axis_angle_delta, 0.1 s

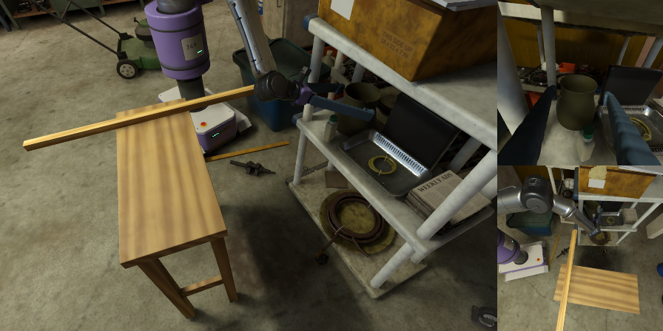R 996 214 676, 28 87 -41, 95 -31 0, 166. Camera 1433 -682 1351, -52 40 -76, 65 76 -4

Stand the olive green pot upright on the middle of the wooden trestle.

position: 0.2 2.4 -0.6; rotation: 0.72 -0.25 0.64 2.3
